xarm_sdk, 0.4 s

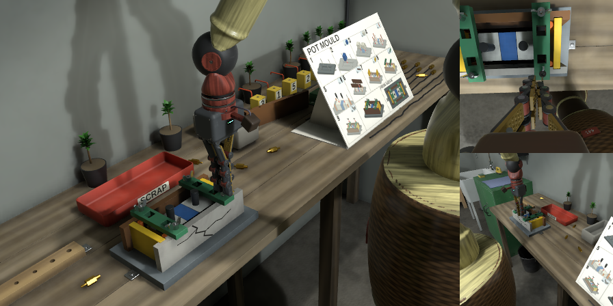R 485 89 133, 1 0 -100, -36 -93 0, 1. Camera 144 901 693, 32 -81 -49, -94 -33 -7
arm.set_servo_cartesian([485.3, 89.1, 132.7, -179.8, -0.7, -21.2])
arm.set_gripper_position(3)

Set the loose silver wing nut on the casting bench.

arm.set_servo_cartesian([499.4, 71.0, 136.6, -179.9, -0.5, -21.2])
arm.set_gripper_position(167)
